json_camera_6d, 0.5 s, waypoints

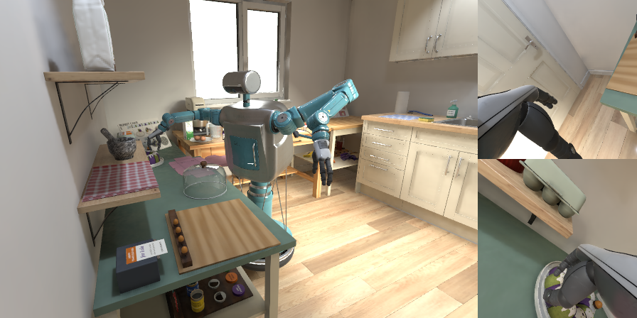R -574 -72 1661, -1 96 28, -98 5 -18, 18, tips 15 23 124, 15 70 125, 6 43 73. L 308 66 926, 3 95 30, -4 -30 95, 96, tips 15 12 123, 21 -106 124, 4 -106 125. Base. Camera 556, -2 -95 -30
{"right": {"position": [-0.574, -0.072, 1.661], "rotation": [0.185, 0.277, -0.943, -0.983, 0.045, -0.180], "gripper": 0.018, "thumb": [0.015, 0.023, 0.124], "index": [0.015, 0.070, 0.125], "middle": [0.006, 0.043, 0.073]}, "left": {"position": [0.308, 0.066, 0.926], "rotation": [-0.999, 0.038, -0.034, -0.044, -0.297, 0.954], "gripper": 0.096, "thumb": [0.015, 0.012, 0.123], "index": [0.021, -0.106, 0.124], "middle": [0.004, -0.106, 0.125]}, "base": [0.000, 0.000, 0.000]}

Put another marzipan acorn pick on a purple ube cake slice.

{"right": {"position": [-0.482, -0.018, 1.486], "rotation": [0.445, 0.244, -0.861, -0.895, 0.132, -0.425], "gripper": 0.018, "thumb": [0.015, 0.024, 0.124], "index": [0.015, 0.069, 0.125], "middle": [0.006, 0.043, 0.073]}, "left": {"position": [0.308, 0.066, 0.926], "rotation": [-0.999, 0.038, -0.034, -0.043, -0.297, 0.954], "gripper": 0.096, "thumb": [0.015, 0.012, 0.123], "index": [0.021, -0.106, 0.124], "middle": [0.004, -0.106, 0.125]}, "base": [0.000, 0.000, 0.000]}
